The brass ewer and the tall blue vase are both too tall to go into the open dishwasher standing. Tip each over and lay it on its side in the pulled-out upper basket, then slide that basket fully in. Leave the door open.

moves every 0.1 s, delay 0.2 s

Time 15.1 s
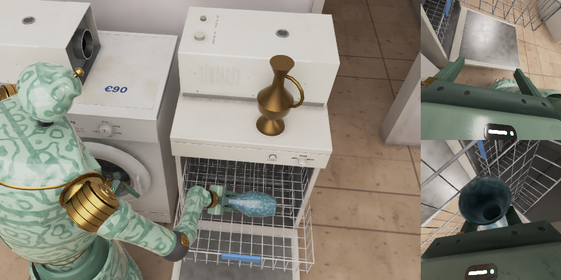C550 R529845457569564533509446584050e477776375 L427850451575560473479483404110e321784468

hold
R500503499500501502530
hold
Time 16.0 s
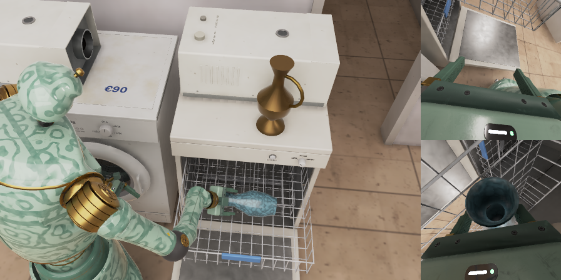C550 R528846457569565533511447584080e477777376 L427850451575561473479483404110e321784468

hold
hold
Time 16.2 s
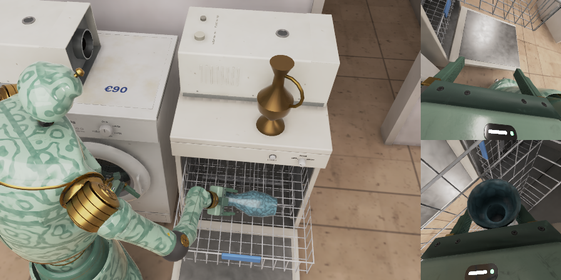C550 R528846457569565533511447584080e477777376 L427850451575561473479483404110e321784468

R495496498
R490491496
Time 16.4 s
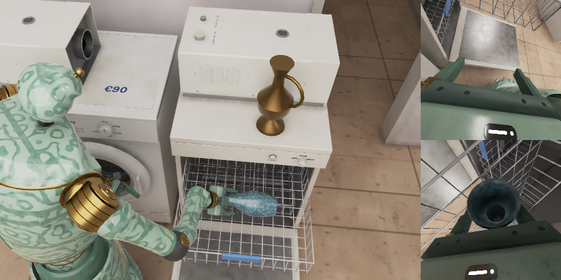C550 R529846457569565533511447584080e477777376 L427850451575561473479483404110e321784468

R483484493
R479478491
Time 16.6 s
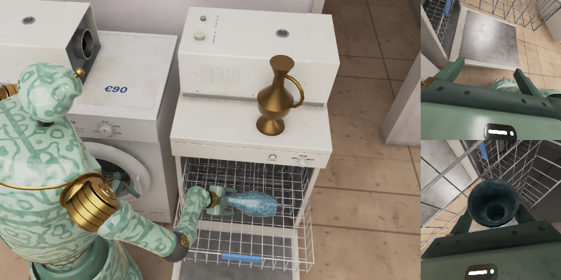C550 R527845456569565533511447584080e477777375 L427850451575561473479483404110e321784468

R479474490502501500500
R483471492504504501500e506494482
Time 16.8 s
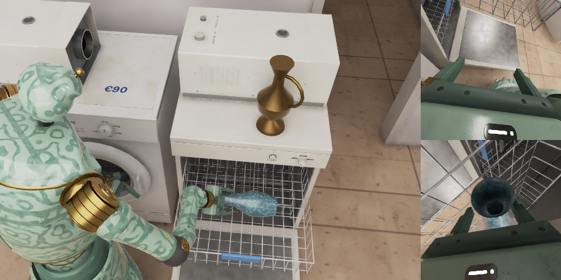C550 R523841454569565533511447584080e477776371 L427850451575561473479483404110e321784468

R493468496507508504500
R503466500510511505500
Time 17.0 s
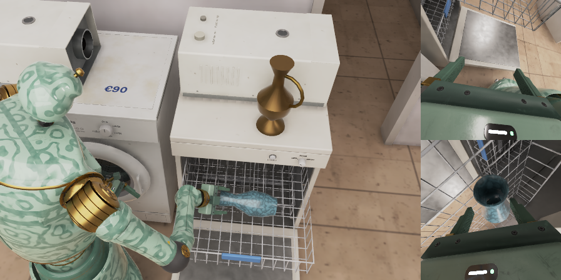C550 R519835452569565533512445583080e478776366 L427850451575561473479483404110e321784468

R508463503512513506500
R509461504513513506500
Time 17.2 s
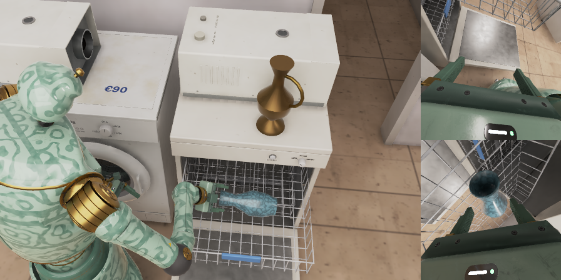C550 R518829451568565532519441579080e480774364 L427850451575561473479483404110e321784468

R510460505513513506500
R511460505513513506500
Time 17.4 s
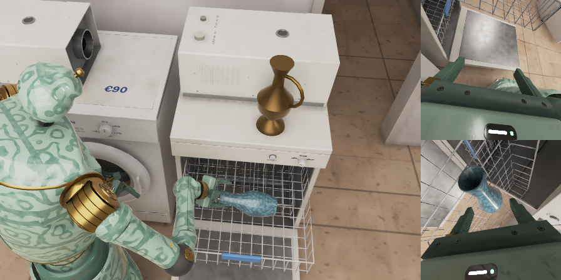C550 R520821452568566532529436571080e481773363 L427850451575561473479483404110e321784468

R511460505514513506500
R511460506514513505500
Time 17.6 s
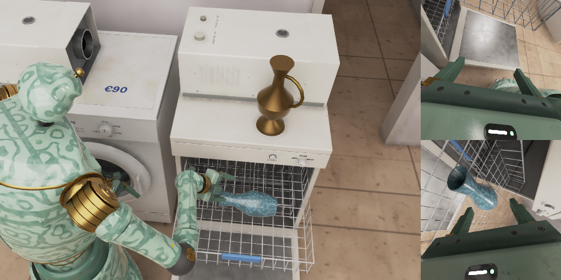C550 R522813453568566532539431561080e482772363 L427850451575561473479483404110e321784468

R511460507514513505500e509493509
R512459509514513505500e510492511
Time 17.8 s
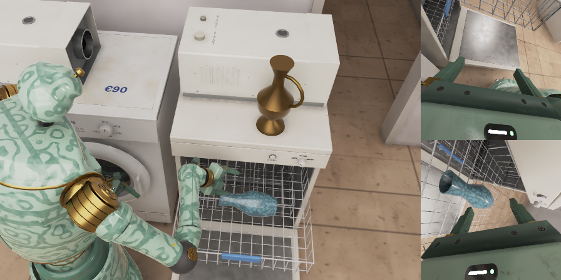C550 R524804454568566532547427550080e484771364 L427850451575561473479483404110e321784468

R512461509514513505500
R511461509514512505497
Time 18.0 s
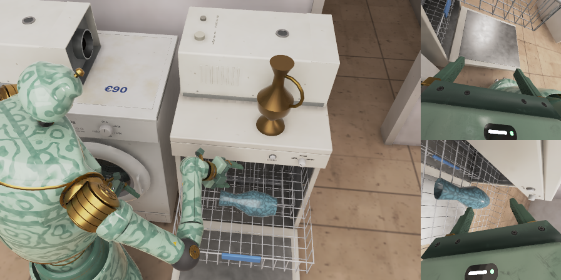C550 R527796456568565532554425537080e486769365 L427850451575561473479483404110e321784468

R512461510514512505500
R512462511514512505500
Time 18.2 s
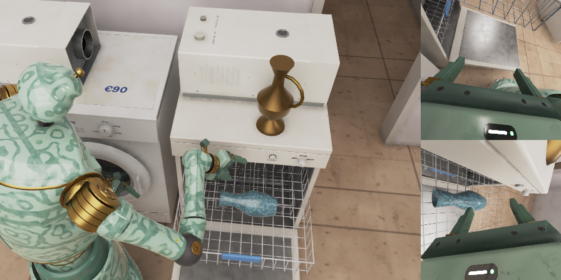C550 R529788458569565532560424524080e487768368 L427850451575561473479483404110e321784468

R512463512514512505493
R512463513515512506500
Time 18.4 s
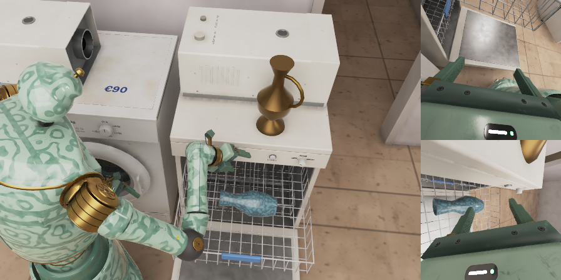C550 R532779460569564533565425511077e489766372 L427850451575561473479483404110e321784468

R511463513515512506500e500496529
R510464514514512506500
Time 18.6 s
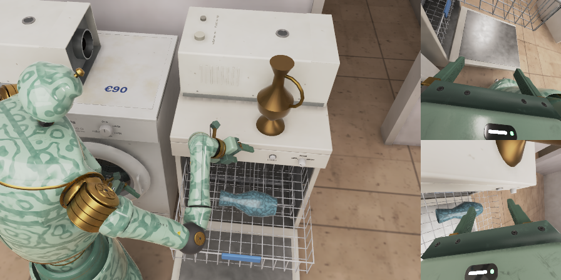C550 R534772463569564533569427498070e490765376 L427850451575561473479483404110e321784468

R510465514514512506500
R510465514514512505500
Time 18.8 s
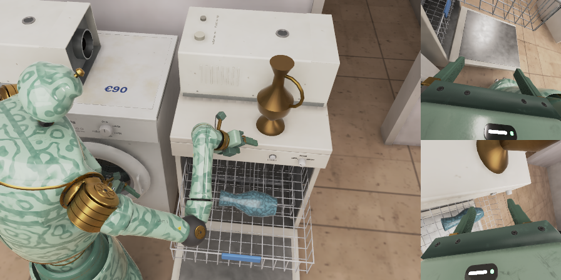C550 R536764465569564534571432484070e490764382 L427850451575561473479483404110e321784468

R508465514514512505500
R507464514515512506500
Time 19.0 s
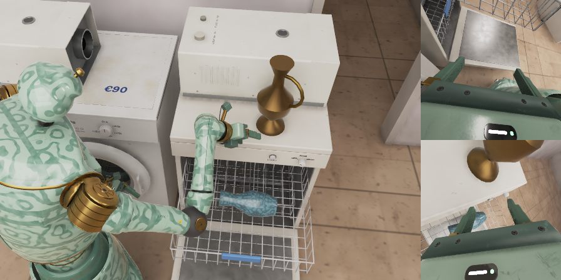C550 R539757468569564535572438471070e491762388 L427850451575561473479483404110e321784468

R507465514515512506500
R507465514514512505500
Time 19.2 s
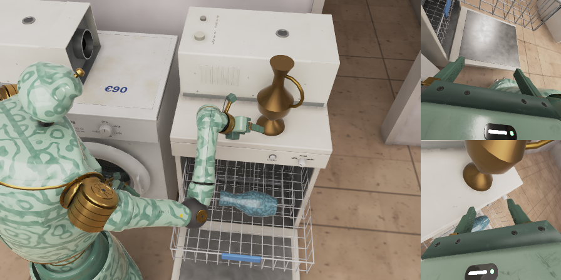C550 R540749472569563535572444458070e491759393 L427850451575561473479483404110e321784468

R505466514514512505500
R504465514515512505500
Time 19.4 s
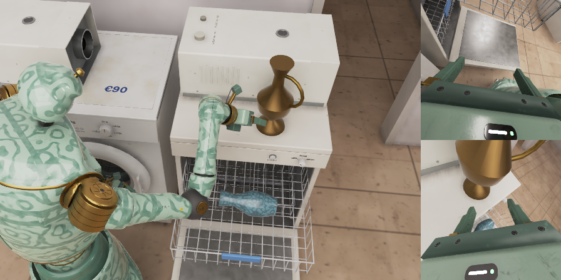C550 R542740475570562536569455444070e492753402 L427850451575561473479483404110e321784468

R504465514515512505500e500477523
R503465515514512505500
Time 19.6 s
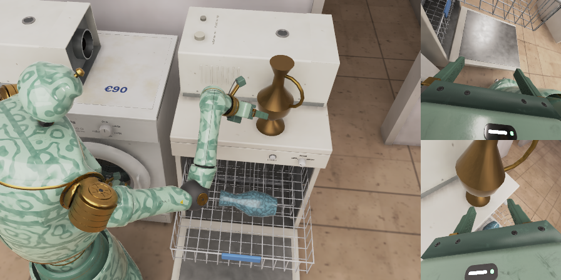C550 R543735478570562536567462436070e492751405 L427850451575561473479483404110e321784468

R502465514514513505500
R500465515514513505500
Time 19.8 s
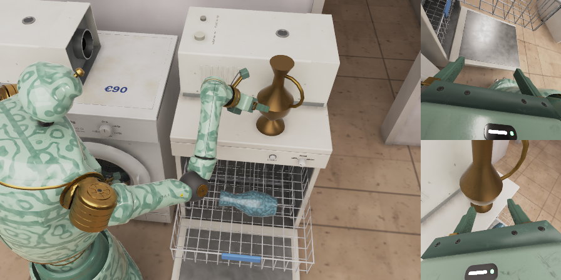C550 R544728481571561536562472427070e492747410 L427850451575561473479483404110e321784468

R499465514513513504500
R498466513512513503500
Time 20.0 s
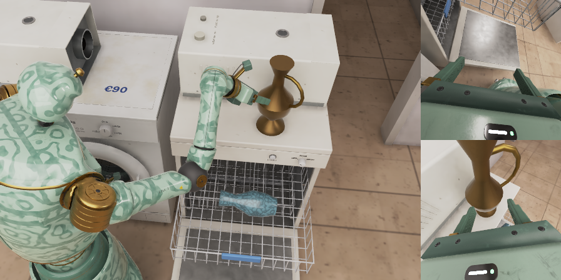C550 R544720484572560536556482419070e491741415 L427850451575561473479483404110e321784468

R498474510510510502500
R498482507507506501500
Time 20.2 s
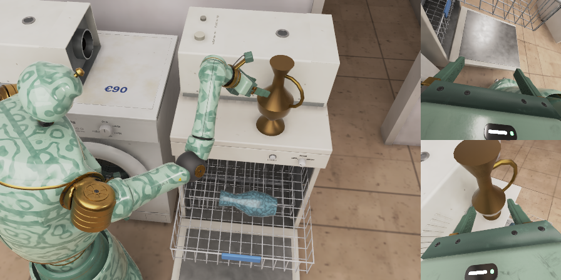C550 R544713487573559534548492413070e489735420 L427850451575561473479483404110e321784468

R499491503503503500500
hold
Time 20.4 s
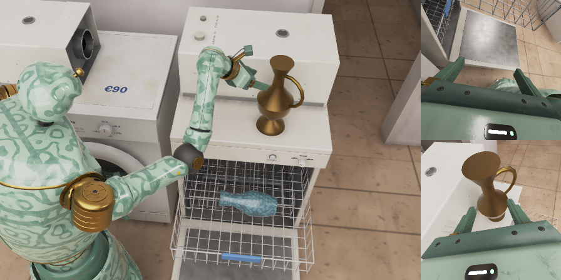C550 R544708489574558533542499409070e488731424 L427850451575561473479483404110e321784468

hold
R500500500
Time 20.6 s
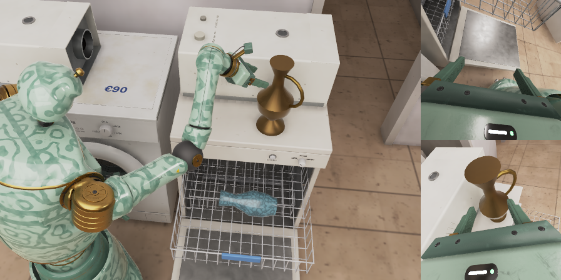C550 R544707489575558533540500409070e487729425 L427850451575561473479483404110e321784468

R501500500
R507503504500501500500
R514507508
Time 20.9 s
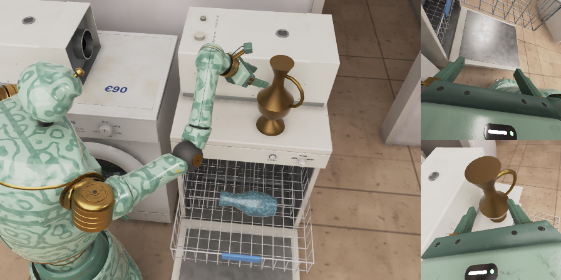C550 R544707489575557533540500409070e487729425 L427850451575561473479483404110e321784468

R523512511500502500500e497494505
R528517512500502500500e498492505
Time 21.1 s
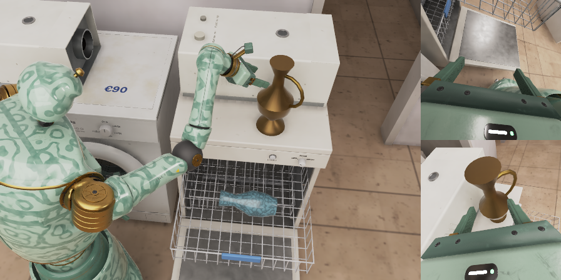C550 R545707490575558533540500408070e487729425 L427850451575561473479483404110e321784468

R528519511e497493504
R525519510501501499500e497493504
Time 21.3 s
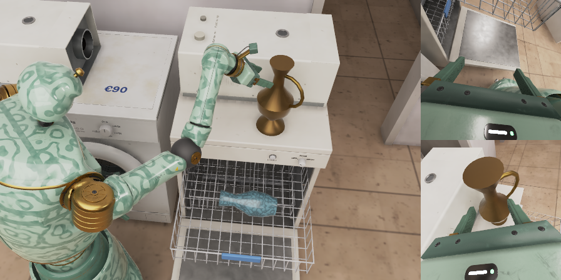C550 R550710492575558531539500408070e486727427 L427850451575561473479483404110e321784468

R521516508e499493503
R518514507501500500490
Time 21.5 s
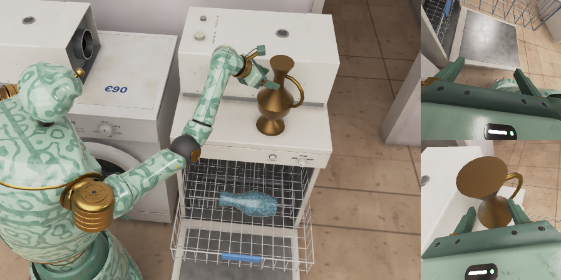C550 R556714495575558530538500407070e485725428 L427850451575561473479483404110e321784468

R513510505
R507505503500500499460
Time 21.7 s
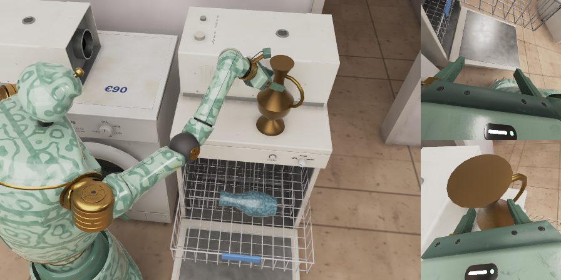C550 R561717497576558530537500407070e485724428 L427850451575561473479483404110e321784468

R503502501500500499460
R502501501500500500462
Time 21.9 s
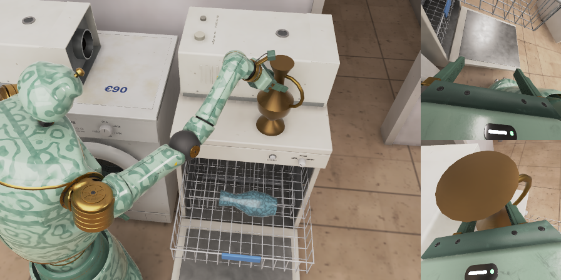C550 R564720498576558530537500407060e485722429 L427850451575561473479483404110e321784468

hold
hold
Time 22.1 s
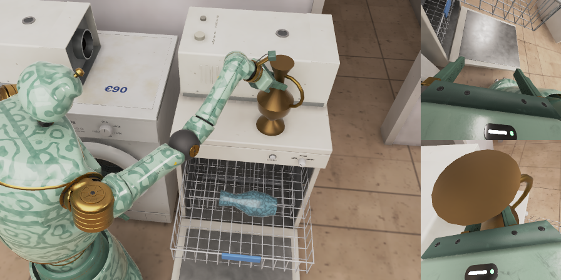C550 R564720498576557530537500407038e485721429 L427850451575561473479483404110e321784468

R501501500
R501500500
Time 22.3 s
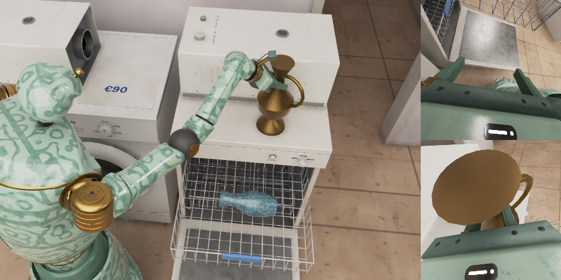C550 R565720499576558530537500407039e485720429 L427850451575561473479483404110e321784468

R501493499
R501484498
R500476496
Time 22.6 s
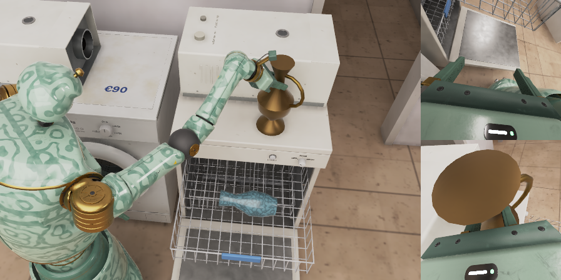C550 R565720499576558530537500407039e485720429 L427850451575561473479483404110e321784468

R497471496
R496478496
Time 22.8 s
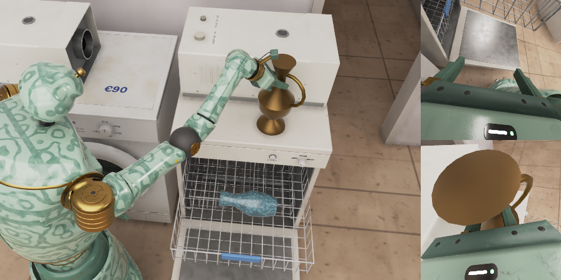C550 R566718499575559530537500407039e485719429 L427851452575561473479483404110e321784468

R498488498
hold
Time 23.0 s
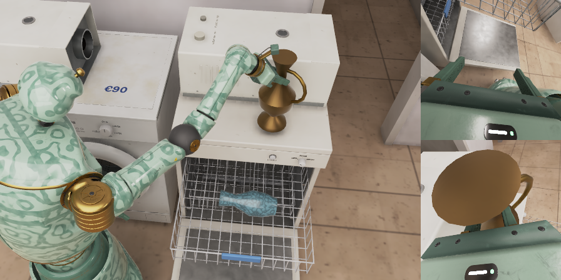C550 R565713498576558530537500407039e485716429 L427850451575561473479483404110e321784468

hold
hold
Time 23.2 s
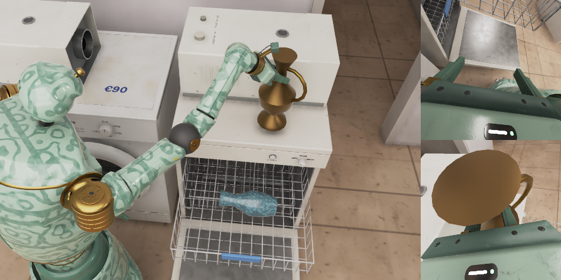C550 R565712497576558530537500407039e485715429 L427850451575561473479483404110e321784468

hold
R497495499
R497494499
R497494499
